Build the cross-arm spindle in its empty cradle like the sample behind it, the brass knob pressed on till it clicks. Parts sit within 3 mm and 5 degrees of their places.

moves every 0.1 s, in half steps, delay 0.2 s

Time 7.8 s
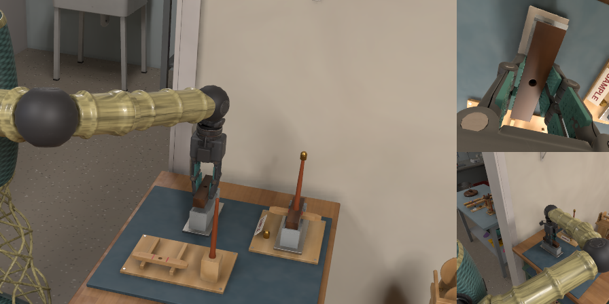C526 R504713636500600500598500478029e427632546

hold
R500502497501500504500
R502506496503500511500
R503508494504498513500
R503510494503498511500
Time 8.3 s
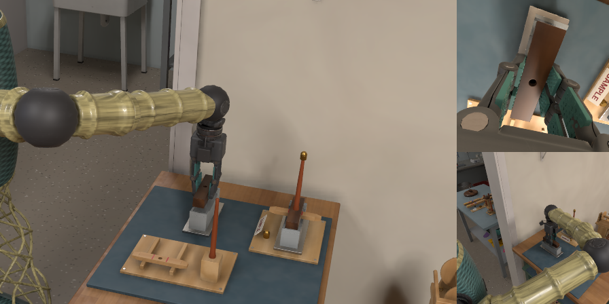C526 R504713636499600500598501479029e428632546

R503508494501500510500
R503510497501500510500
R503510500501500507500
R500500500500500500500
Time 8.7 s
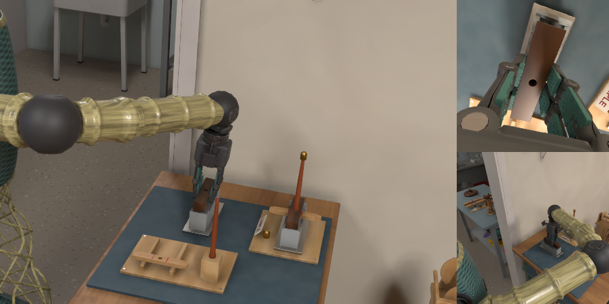C526 R505714634490599502597510479029e429635547

R497500500501500499500
hold
hold
hold
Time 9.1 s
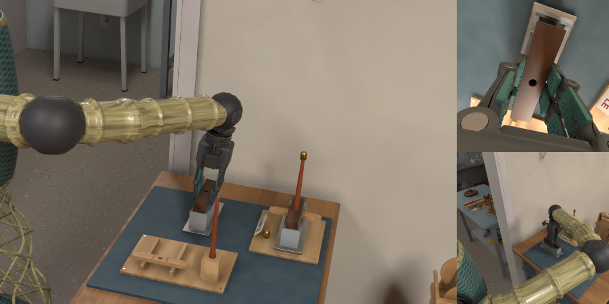C526 R505715634488599502597513479029e430636548

hold
R499492501502498496500
R499484501499498490500
R497484500496500484500
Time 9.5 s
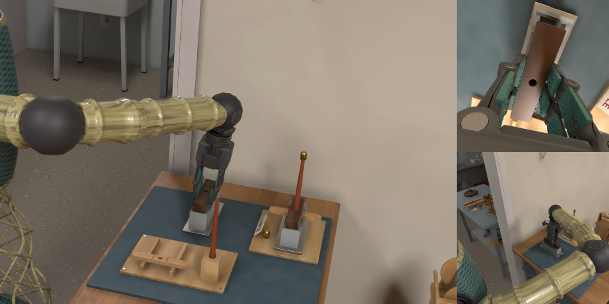C526 R505715634487599502597513479029e430636548

R499492501498500483500
R500498500499500490500
hold
hold
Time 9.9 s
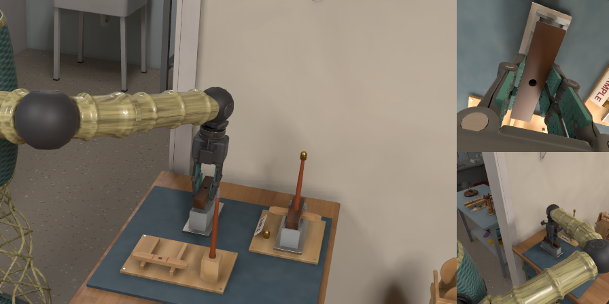C526 R504712635498600501598503480029e427632546

hold
hold
R500504500501502504500
R500510500503504511500
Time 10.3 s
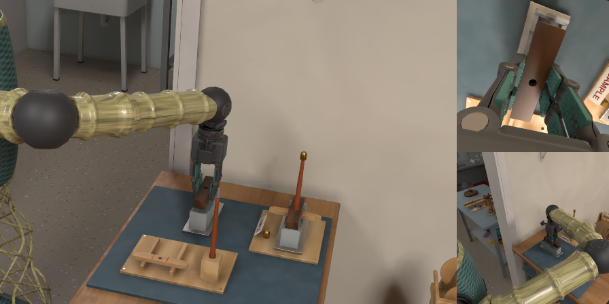C526 R504713634499600501598502480029e427632545

R500512500504504516500
R503512500502504514500
R503510500501502510500
R501508501
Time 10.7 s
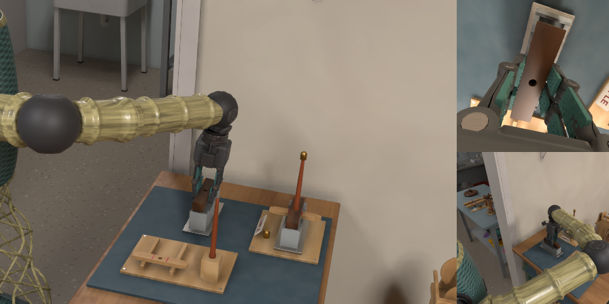C526 R505715634490599503597510477029e428635547

R503508500
R500500500500500500500
hold
hold
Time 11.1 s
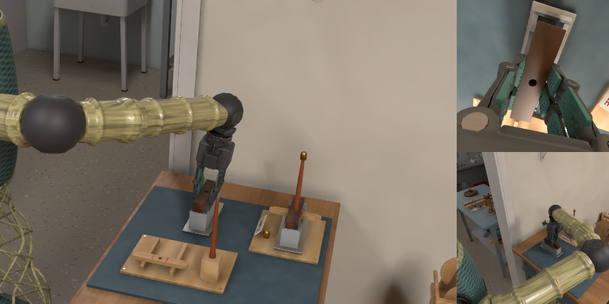C526 R505715634487599502596513476029e430636549

hold
hold
hold
R500488500499500493500
R499480501500500486500
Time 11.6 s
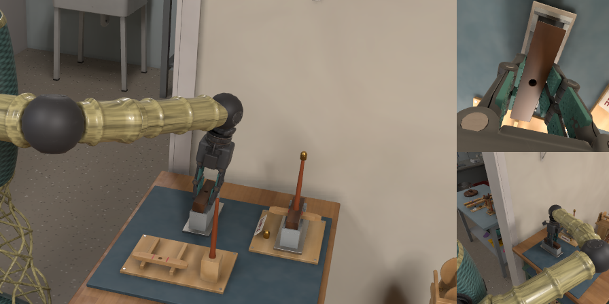C526 R505715634487599502596513476029e430636549

R496482501499498482500
R497494500498498483500
R500500500499500490500
R501500501
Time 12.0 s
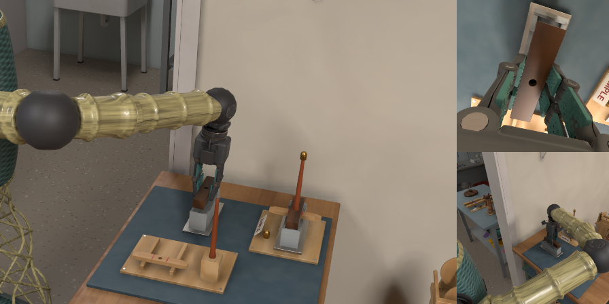C526 R504712634496600501597504477029e428632546

hold
hold
hold
R489498497
R480498494497502500500
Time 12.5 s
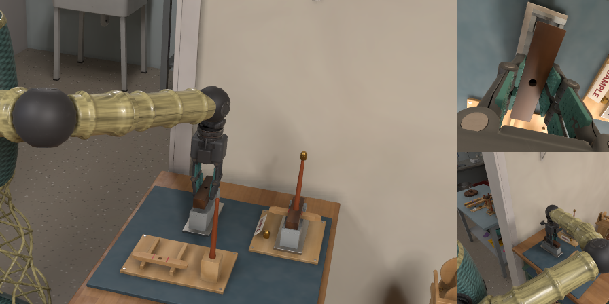C526 R505712634500600501597500477029e427631545

hold
R494500500
hold
hold
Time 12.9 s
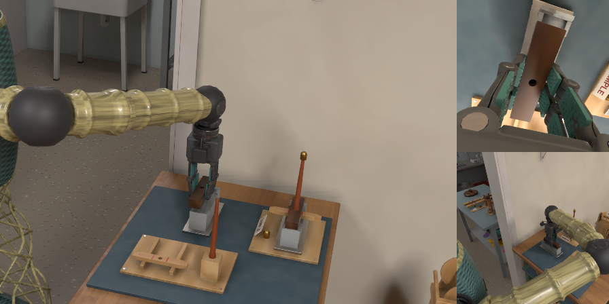C526 R502712633500600500597499476029e426630544

hold
R511500503500498500500
R520500506
R514498503
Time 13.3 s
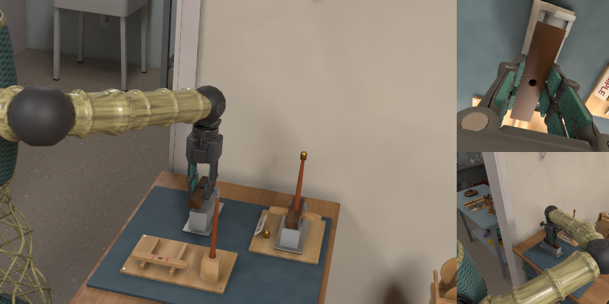C526 R502712634500600500597500476029e426630544

R506498500
hold
hold
hold
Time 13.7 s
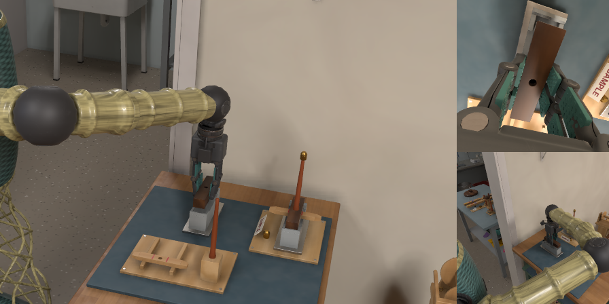C526 R505712634500600500597500477029e427631546

R499502501500498503500
R501504504503498509500
R501508507504500510500
R501510507503500511500
R501508507503498511500
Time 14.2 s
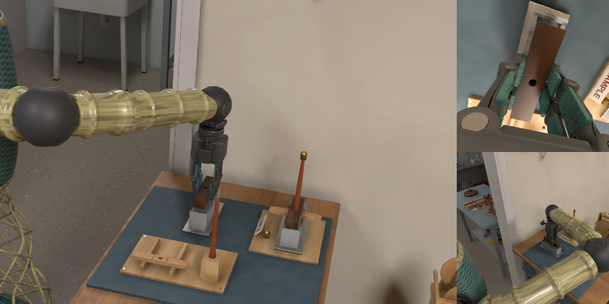C526 R505713635497600500597503478029e428632547

R503508506503498511500
R504510502503500509500
R504508499
R501506499500500503500
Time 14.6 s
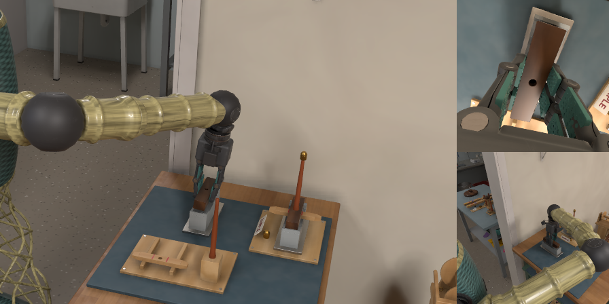C526 R505715636489599502597512479029e430635549

R503504500499500499500
R503502500499500496500
R500502500496500487500
R497502500495500477500
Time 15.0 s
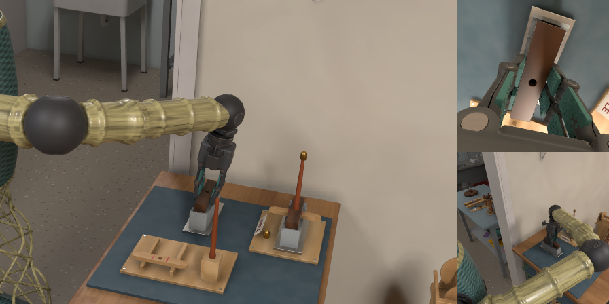C526 R506716636487599503597514478029e431637550

R497504500496500479500
R497506500
hold
hold
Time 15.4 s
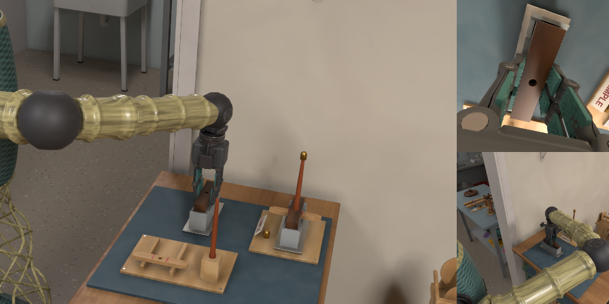C526 R505717636500600500597500478029e429633547

hold
hold
hold
R500502500500500500515
hold
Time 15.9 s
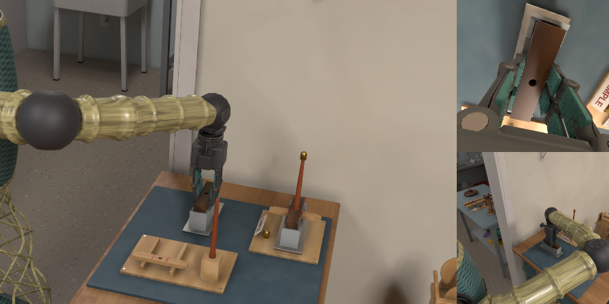C526 R505717636500600500597500478029e428633547

hold
hold
R499494501
R499476499500502500500
R495460491500506500500
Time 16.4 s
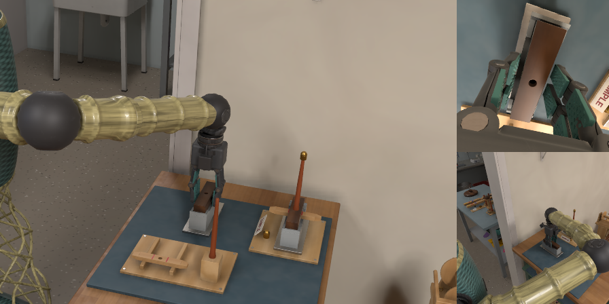C526 R505718636500600500597500478044e428633547

R485460478500518500500
R477470464500528500500
R474480455499534501500
R473488454499534501500
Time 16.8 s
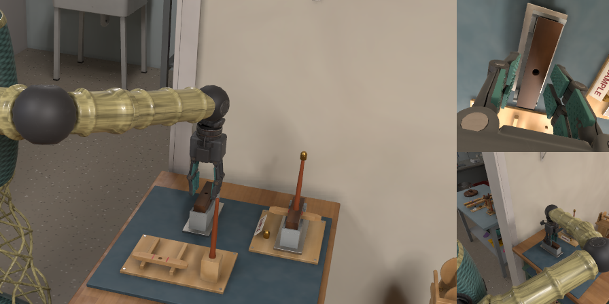C526 R503711634500600500596500471044e426629545

R474490455500536500500
R473492457501536501500
R471494455501536501500
R474496455500534500500
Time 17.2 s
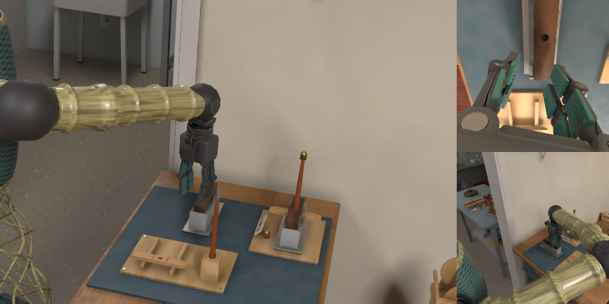C526 R498708624500600500585500447044e419625537

R474500455500534500500e467494465
R473502457499536501500e467498465
R471506455499536501500e467496468
R474508455500534500500
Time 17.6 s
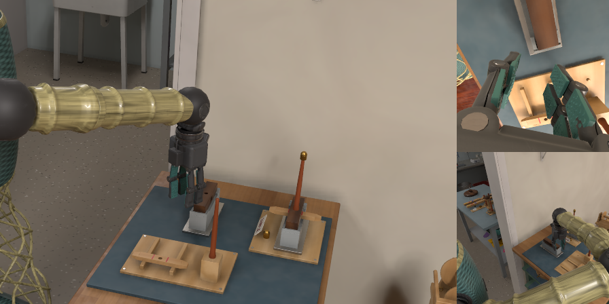C526 R492707614500600500568500427044e411622529

R473510457500534500500
R473510457500534500500
R473512457501536501500
R474514455500536503500
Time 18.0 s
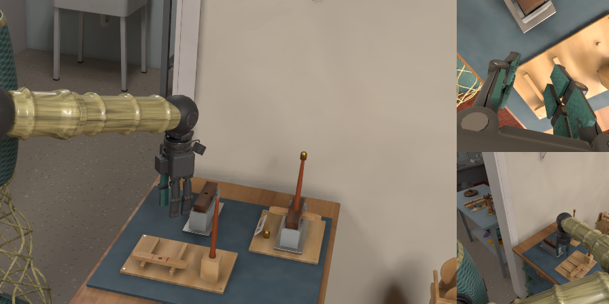C526 R486709604500600500546500411044e404621522

R473516454499534501500
R473518457500534500500
R473518457500536500500
R473520454500536500500
